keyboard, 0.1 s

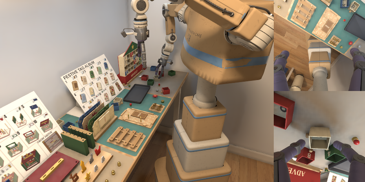R 141 632 1366, -34 94 -7, 21 0 -98, 59, tips 0 -38 146, 0 37 147. L 9 298 828, 0 100 0, -14 0 99, 126, tips 0 75 146, 0 -74 147. Base. Camera 679, -2 49 87, 100 5 0

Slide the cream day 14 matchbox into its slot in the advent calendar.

R> a1 f3 s1 x10
